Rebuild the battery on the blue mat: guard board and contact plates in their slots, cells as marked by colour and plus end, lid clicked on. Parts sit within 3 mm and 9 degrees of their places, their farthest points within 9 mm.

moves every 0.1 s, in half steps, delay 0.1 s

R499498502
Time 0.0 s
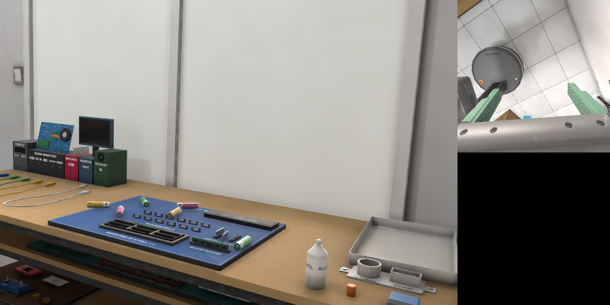C508 R415512362500600500561500420110e348411411

B503498500
B509493500
B519486500
R503502502 B529478500
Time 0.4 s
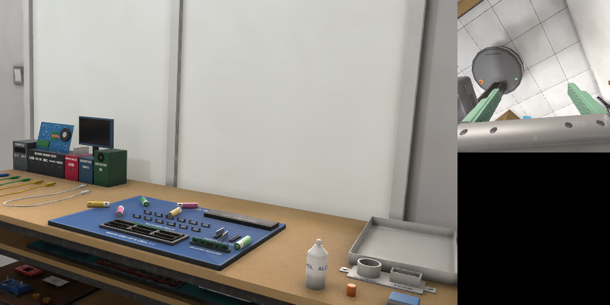C508 R418512362500600500561500420110e353411411

B537472500
B543467501
B548463501
B552461500
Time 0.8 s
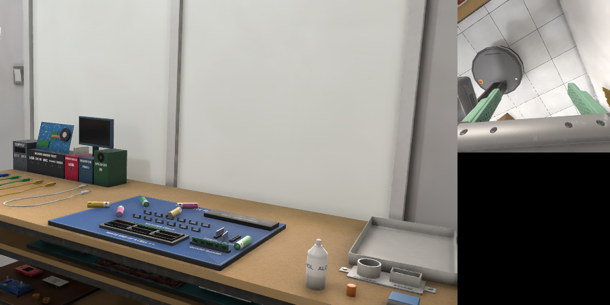C508 R441512362500600500561500421110e375411411

B553460500
B552461500
B549463501
B545466500
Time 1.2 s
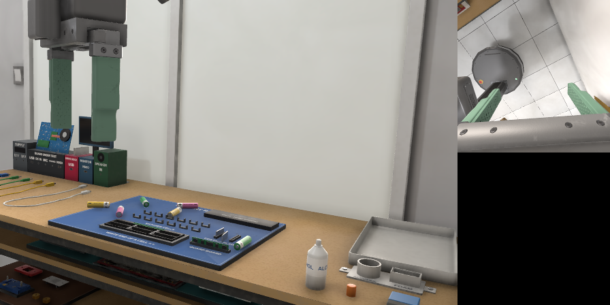C508 R470513362500600500561500421110e403411411

B540470500
B532476500
B523482501
B514489500
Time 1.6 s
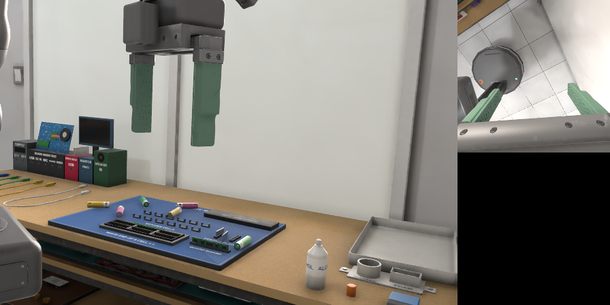C508 R488513363500600500561500421110e421411411

hold
hold
hold
hold
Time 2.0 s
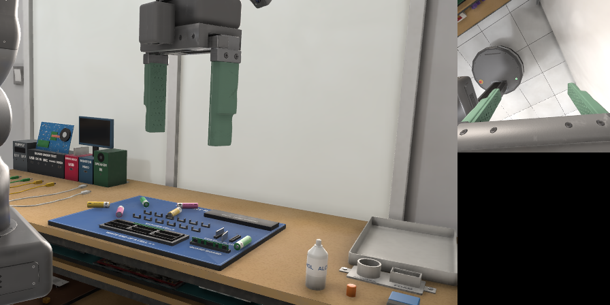C508 R489512362500600500561500421110e422411411

hold
hold
hold
R499504512500496500460
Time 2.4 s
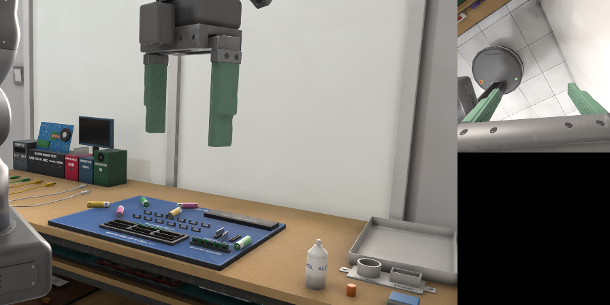C508 R489513362500600500561500421110e423411411

R499510524500490500460
R500526554500478500460
R502540586500464500460
R502552608500454500460
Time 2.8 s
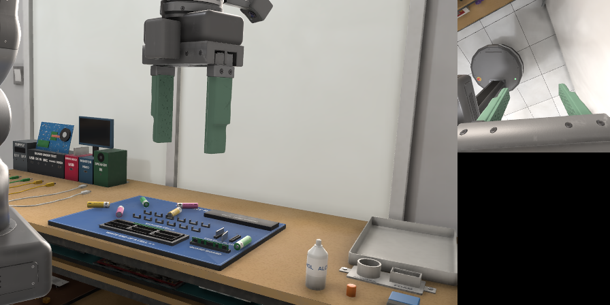C508 R490518373500600500573500431070e422411414

R501556617500450500460
R500558622500450500463
R500558622501450498500
R501558620501448498500
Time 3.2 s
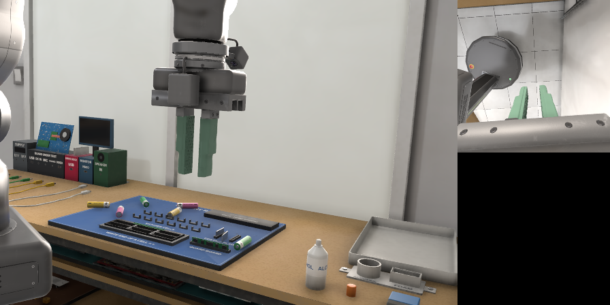C508 R490529395499600499591500458019e424411419

R503558621501448498500
R502560623502448501500
R502560623502448501500
R503558621501450498500
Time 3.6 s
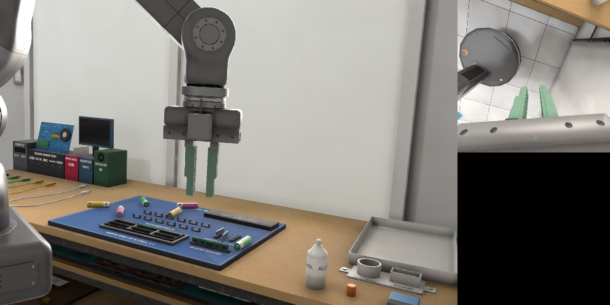C508 R491543424499600499600501500019e433414430

R501558620501450498500
R501560620503448500500
R503560621503448500500
R503558621501448498500
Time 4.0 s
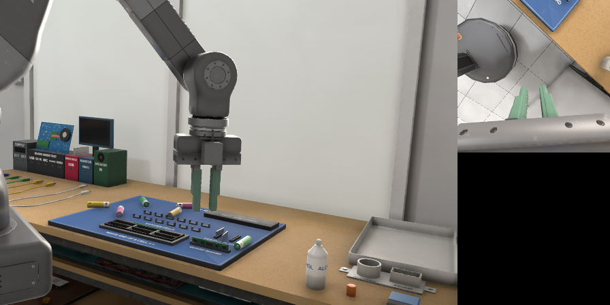C508 R492556449500600499593501537019e442420445

R503558621501448498500
R503560621502448501500
R504560620502450501500
R505558618503450500500
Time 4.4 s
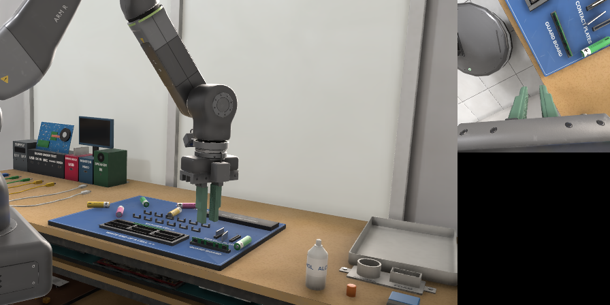C508 R493569475499600499573501569019e449430463

R504558612503452500500
R501554590501462498500
R501548563501474498500
R502532531503486500500
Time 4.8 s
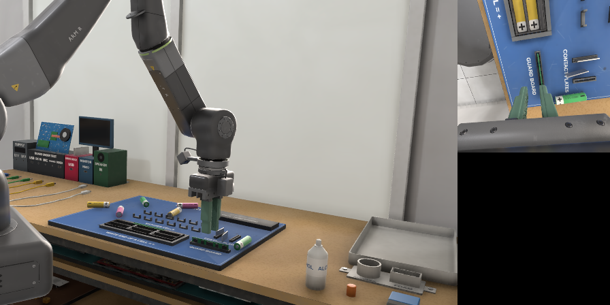C508 R493579493500600499552501585019e451438475

R501516508
R500504500
R498500499500500500500
R500500500
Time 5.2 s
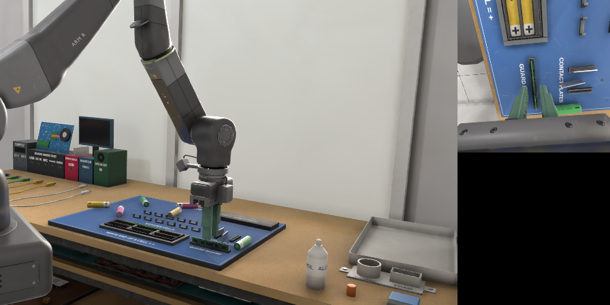C508 R493583496500600500549500587019e453442479

hold
hold
R498506499
R498516499
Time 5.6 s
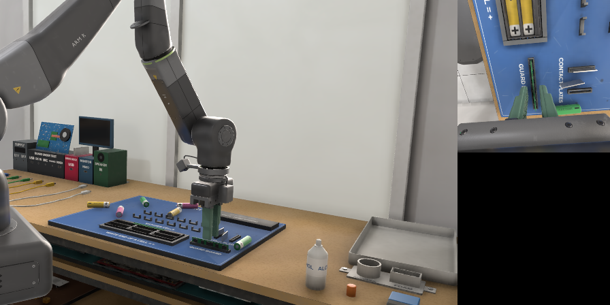C508 R494583496500600500548500587019e453443480

R498518499
R500514500500500500481
hold
hold
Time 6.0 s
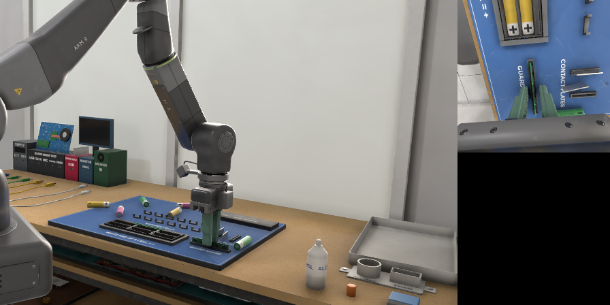C508 R494587496500600500548500587019e455445481

hold
hold
R498500499
R498498499
R498488499
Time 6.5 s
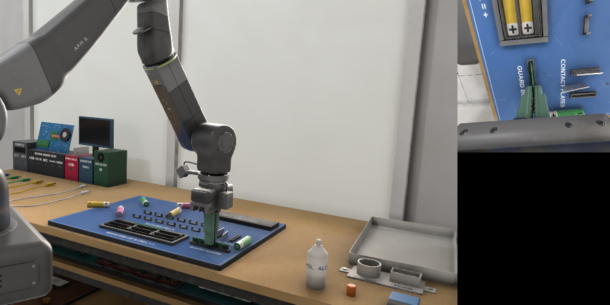C508 R494587496500600500548500587003e455445481

R498476499
R496460499
R488450506
R463460523
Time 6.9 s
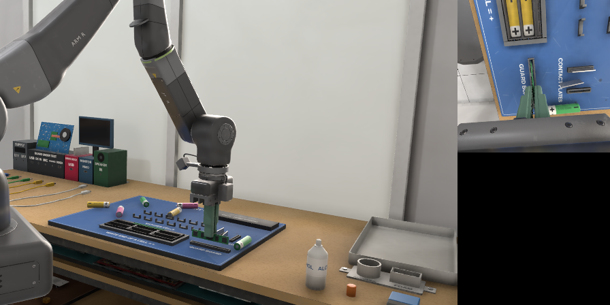C508 R493579496500600500549500587003e451440478

R433476540
R405490559
R388498571
R383506575
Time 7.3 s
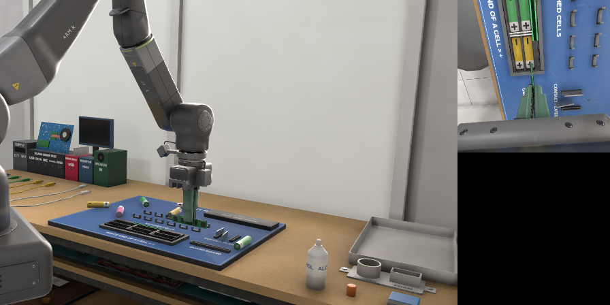C508 R478576506500600499549500587003e442436482

R388514571
R410522555
R438526537
R470520517
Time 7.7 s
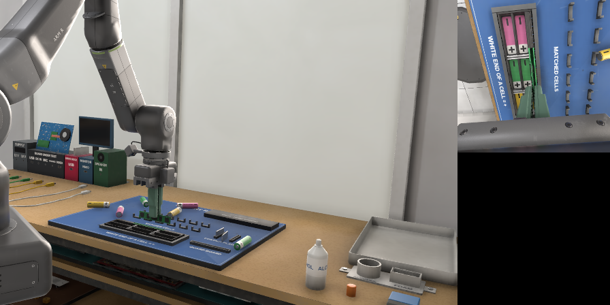C508 R456581521500600499549500587003e426438494

R489510505
R500502500
hold
hold
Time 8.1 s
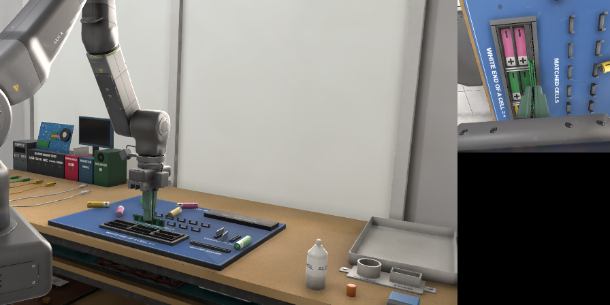C508 R454582522500600500548500587003e425440495

hold
hold
hold
R498496496
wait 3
R501504498
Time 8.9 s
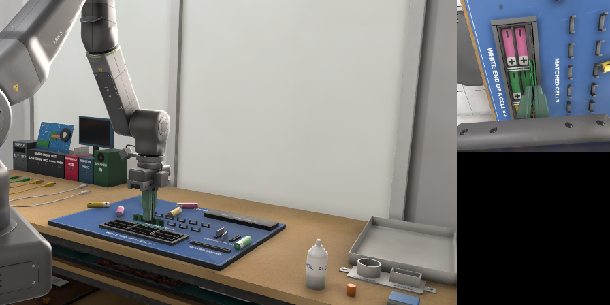C508 R454582522500600500548500587003e425439495

R501508498
R501508498
R500506497
R500506497
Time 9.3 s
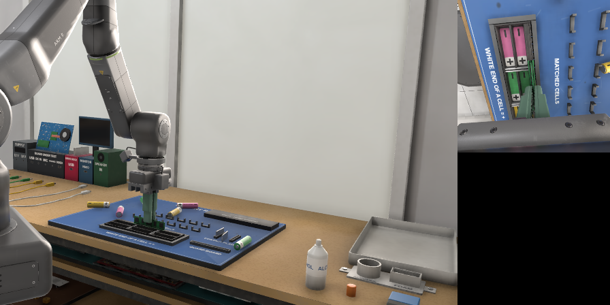C508 R454584522500600500549500587003e426441496

R500504497
R500506497
R500508497
R500508497
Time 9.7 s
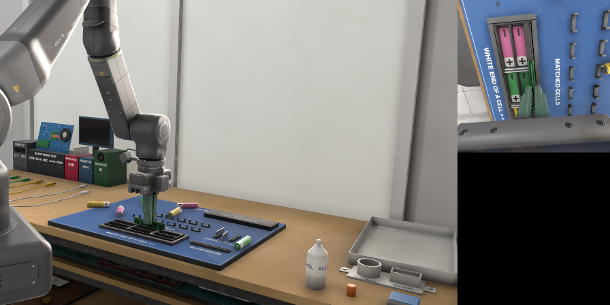C508 R454585522500600500548500587003e426441497

hold
hold
R500510497
R498514496
R498516496
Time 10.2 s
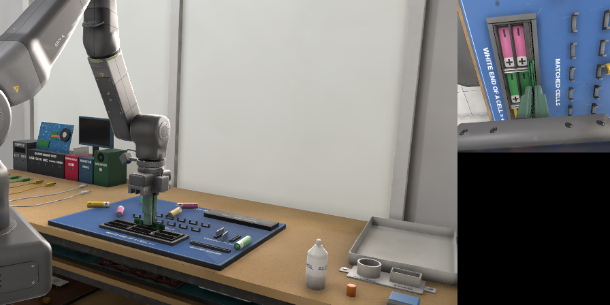C508 R454585522500600500548500587003e426442497

R500518497
hold
R500514497
hold
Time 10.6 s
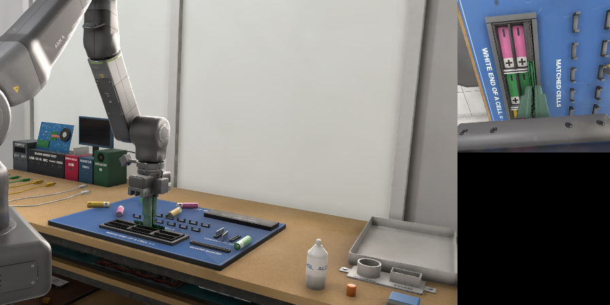C508 R454586522500600500548500587003e427442498

hold
R500504497
R500496497
R500494497
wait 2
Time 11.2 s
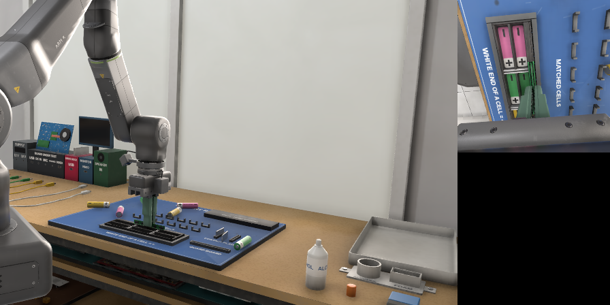C508 R454585522500600500548500587003e426442497

hold
R500500497
R500502497500500500511
hold
hold
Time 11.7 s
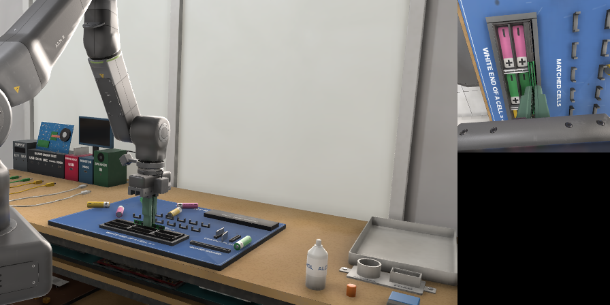C508 R454586522500600500548500587003e426442497

hold
hold
hold
hold
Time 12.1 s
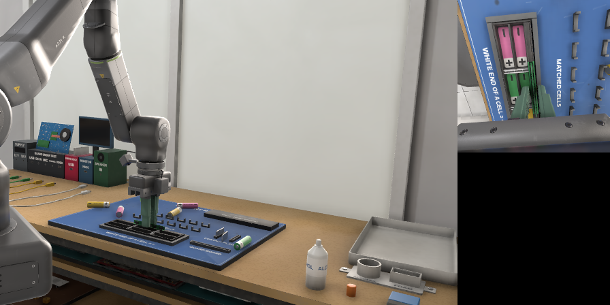C508 R454586522500600500548500587014e426442497

R498490499
R500476497
R502462497500504500503
R511454495500510500500
R533464492500528500500
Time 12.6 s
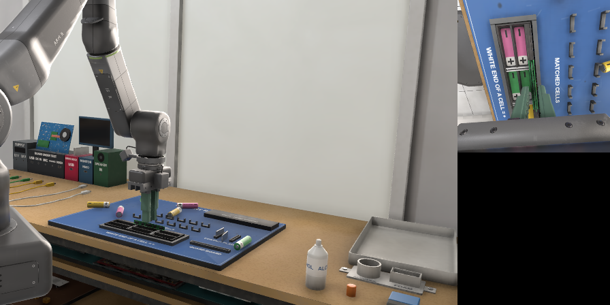C508 R455580522500600500550501586014e425437493

R558478485500550500500
R583490479500570500500
R599496476501584498500
R607500472500592500500
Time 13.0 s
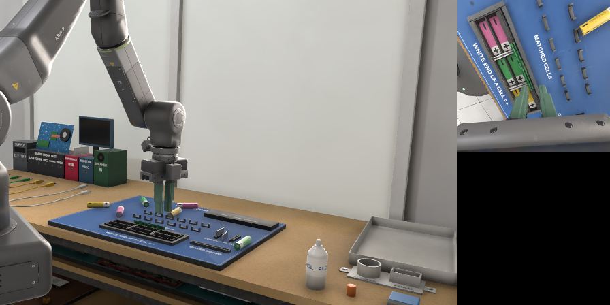C508 R469576518500600500581501559017e435438488

R607502472500594500500
R606508474500592500500
R599516476498586499500
R579524481498568499500
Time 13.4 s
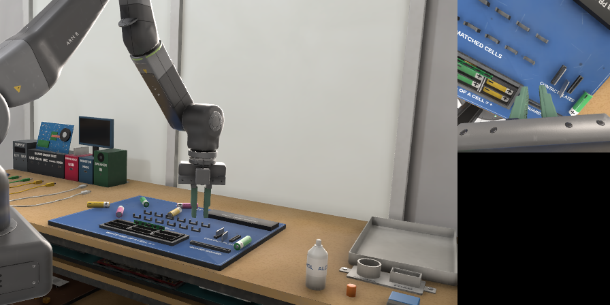C508 R492577513499600500600501495017e449444485

R554528487501548498500
R526522492501526498500
R508510496
hold
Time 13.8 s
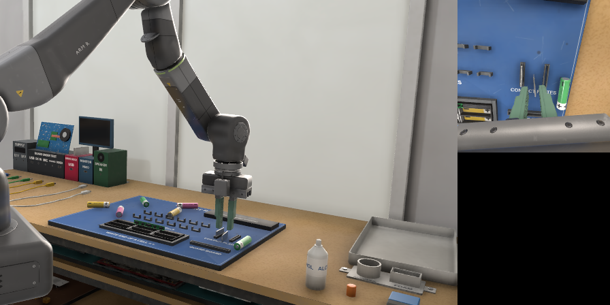C508 R502583510499600500594501465017e455448485

R498500499
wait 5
R497498500
hold
hold
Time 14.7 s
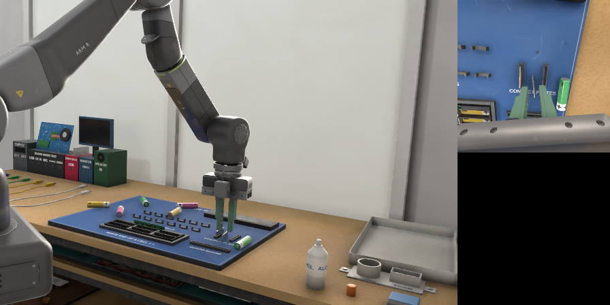C508 R502583511500600500594500466017e454448485

hold
R500508500
R500516500
R500516500
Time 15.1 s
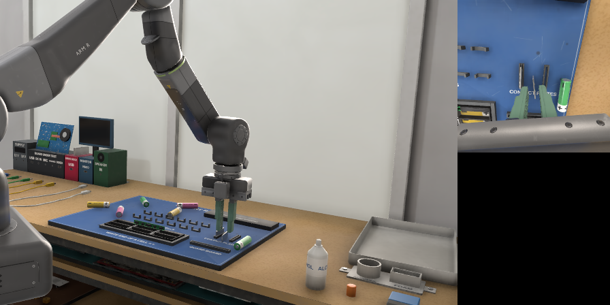C508 R502585511500600500594500466017e455450486

R500510497500500500483
R500506497
hold
hold
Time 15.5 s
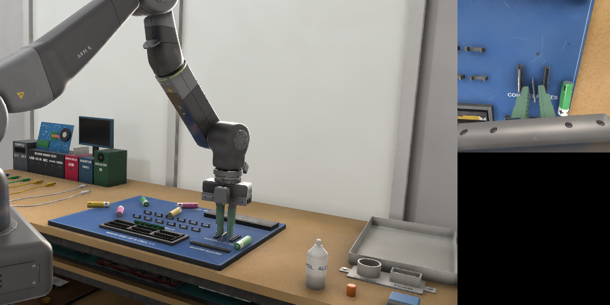C508 R502586511500600500594500466003e456451486

R498496499
R498488499
R498476499
R496460499
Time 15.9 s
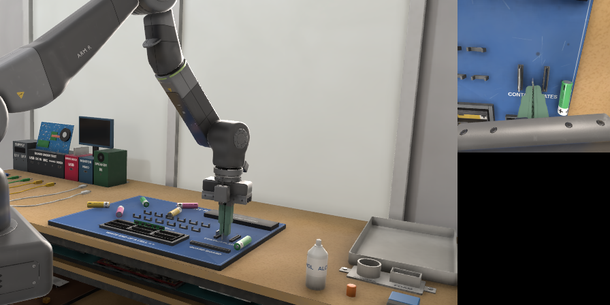C508 R502584511500600500594500466001e455449486

R486450499
R458460499500504500500
R428476499500508500500
R400488501500510500500
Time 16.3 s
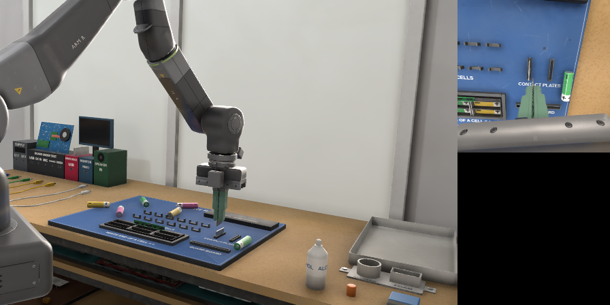C508 R494576511500600500593500463001e448442484

R380496501500512500500
R373506501500514500500
R378512500500514500500
R403516501500510500500
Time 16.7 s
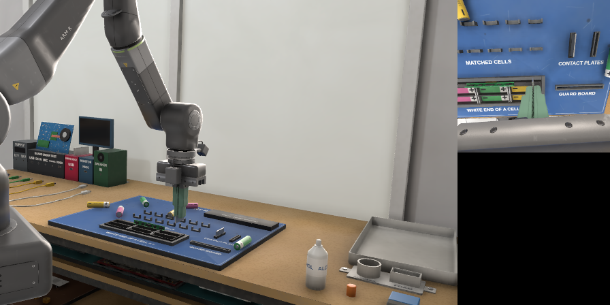C508 R471577512500600500589500455001e437437486

R433516500502506501500
R467514498
R490508497
hold
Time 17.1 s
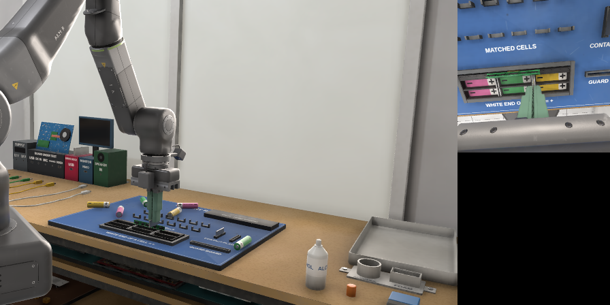C508 R459580512500600500588500452001e429437490

R498500499
hold
hold
R500504497
R498512496
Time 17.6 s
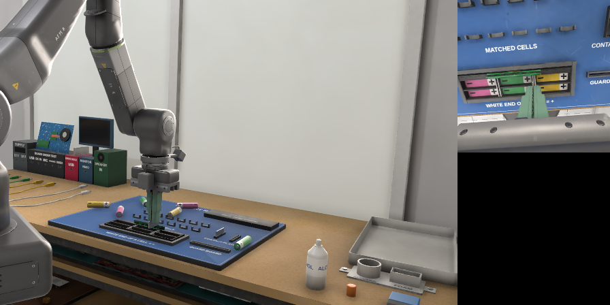C508 R459581512500600500588500452001e430437490

R498514496
R500512497
R500506500
R500502500
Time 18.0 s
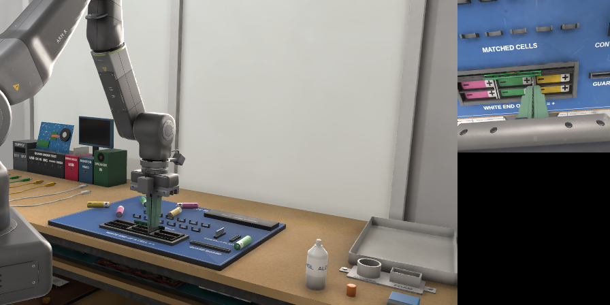C508 R459584512500600500588500452001e430439492

R500500500
R500502497
hold
R501502496
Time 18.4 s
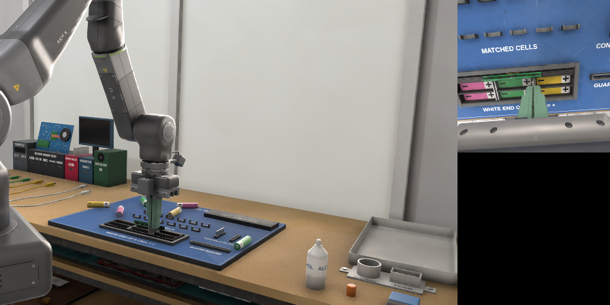C508 R459584512500600500588500452001e431439492

R500504497
R500506497
R498504499
R498504499
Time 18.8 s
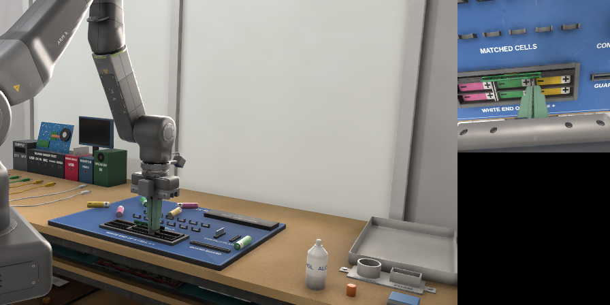C508 R459585512500600500588500452001e431440493

hold
hold
hold
R498506499
R498512499
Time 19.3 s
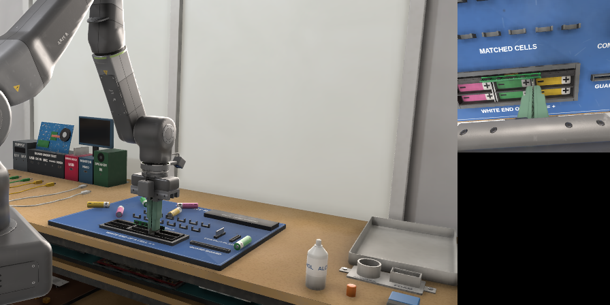C508 R459585512500600500588500452001e431440493

R498514499
R498514499
hold
hold
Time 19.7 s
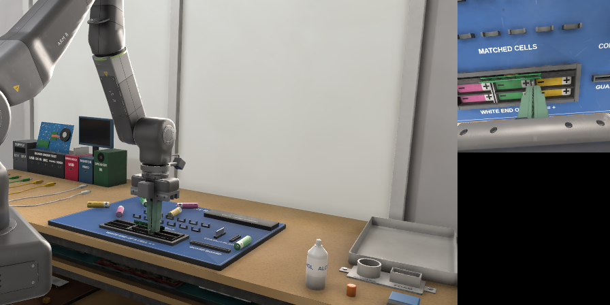C508 R459586512500600500588500452001e431441494

R500504497
R500496497
R500494497
R498494499
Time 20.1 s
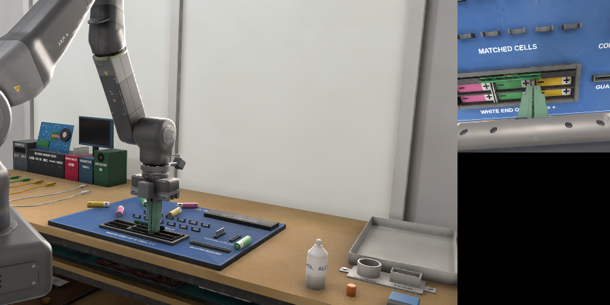C508 R459585512500600500588500452001e431440493

hold
hold
R500500497
R500502497500502500513
R500502497
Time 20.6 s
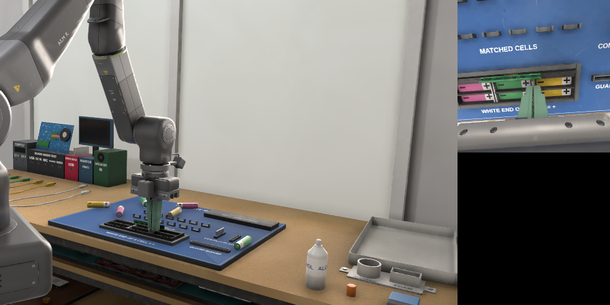C508 R459585512500600500588500452001e431440493

R498500499500500500500
hold
R500498497
R500488497
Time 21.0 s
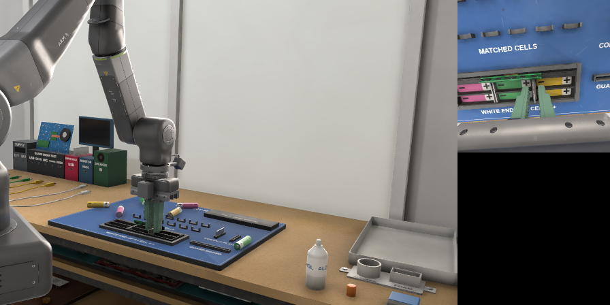C508 R459586512500600500587500451014e431441494

R501476498
R503464500
R510456500500500500503
R535464503
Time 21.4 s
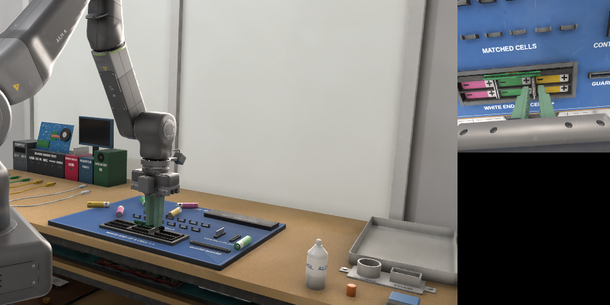C508 R459580512500600500587500451014e429436489

R566478509
R593492512
R611500515
R617508517
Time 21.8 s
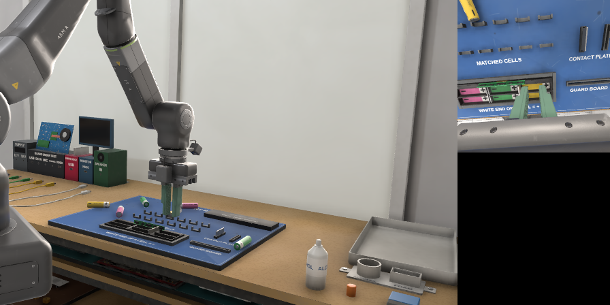C508 R475576514499600500587500451017e439439487

R611516515
R587524510
R560528507
R530520503
